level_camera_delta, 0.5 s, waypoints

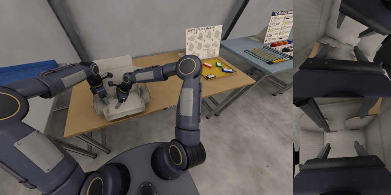R -214 559 394, -54 82 -18, -30 1 95, 79. L -272 510 388, 3 100 -4, 59 -5 -81, 79. Base. Head -18 52. Camera 598, 0 79 61, 100 0 0

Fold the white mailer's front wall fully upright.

R542443453487547473421 L501508500498501499501 B500500500
